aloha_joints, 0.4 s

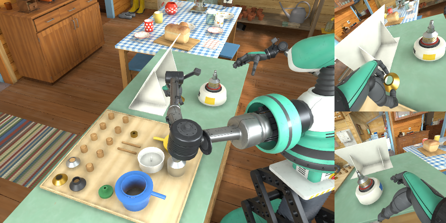R joints 67 37 -40 84 -84 63 -161, 612 -72 139, -27 71 -65, 92 39 4, 96, tips 15 -12 123, 21 106 124, 4 106 125, -13 107 122, -28 104 102. L joints 56 98 -39 117 96 -54 24, 488 358 128, -4 -22 -97, -100 4 3, 32, tips 16 -15 108, 16 -79 109, 6 -45 63, -10 -43 56, -22 -41 51. Torso joints 167. Base. Camera -423 748 858, 73 -27 -63, -35 -94 0
[0.975, 1.711, -0.679, 2.035, 1.671, -0.944, 0.420, 0.33, 0.016, -0.015, 0.108, 0.016, -0.079, 0.109, 0.006, -0.045, 0.063, -0.010, -0.043, 0.056, -0.022, -0.041, 0.051, 1.171, 0.653, -0.689, 1.465, -1.472, 1.099, -2.811, 1.00, 0.015, -0.012, 0.123, 0.021, 0.106, 0.124, 0.004, 0.106, 0.125, -0.013, 0.107, 0.122, -0.028, 0.104, 0.102, 0.167, 0.000, 0.000, 0.000]

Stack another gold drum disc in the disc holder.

[1.104, 1.236, -0.590, 1.997, 1.355, -1.314, 0.620, 0.17, 0.017, -0.029, 0.105, 0.018, -0.065, 0.105, 0.006, -0.045, 0.063, -0.011, -0.043, 0.055, -0.021, -0.041, 0.051, 1.170, 0.654, -0.689, 1.465, -1.471, 1.099, -2.811, 1.00, 0.015, -0.012, 0.123, 0.021, 0.106, 0.124, 0.004, 0.106, 0.125, -0.013, 0.107, 0.122, -0.028, 0.104, 0.102, 0.167, 0.000, 0.000, 0.000]
